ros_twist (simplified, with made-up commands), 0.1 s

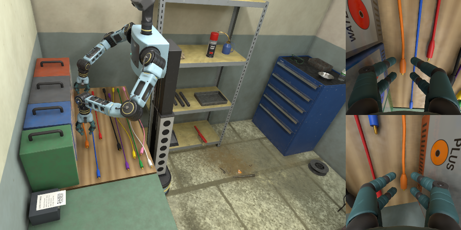R 431 -287 922, 14 -6 -99, 99 -7 15, 29, tips 19 -22 131, 19 23 131, -19 23 131, -19 -22 131. L 440 177 932, 3 5 -100, -100 3 -3, 28, tips 19 22 131, 19 -22 131, -19 -22 131, -19 22 131. Base. Camera 457 1322 1916, -36 -72 -60, -93 35 13

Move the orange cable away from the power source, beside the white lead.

right_twist: {linear: {x: 0.021, y: 0.003, z: -0.099}, angular: {x: 0.00, y: 0.00, z: 0.00}}
right_gripper: {position: 0.029}
right_thumb: {thumb_x: 0.000, thumb_y: 0.000, thumb_z: 0.000}
right_index: {index_x: 0.000, index_y: 0.000, index_z: 0.000}
right_middle: {middle_x: 0.000, middle_y: 0.000, middle_z: 0.000}
right_ring: {ring_x: 0.000, ring_y: 0.000, ring_z: 0.000}
left_twist: {linear: {x: 0.004, y: 0.015, z: -0.118}, angular: {x: -0.01, y: 0.11, z: 0.00}}
left_gripper: {position: 0.029}
left_thumb: {thumb_x: 0.000, thumb_y: 0.000, thumb_z: 0.000}
left_index: {index_x: 0.000, index_y: 0.000, index_z: 0.000}
left_middle: {middle_x: 0.000, middle_y: 0.000, middle_z: 0.000}
left_ring: {ring_x: 0.000, ring_y: 0.000, ring_z: 0.000}
cmd_vel: {linear: {x: 0.000, y: 0.000}, angular: {z: 0.00}}
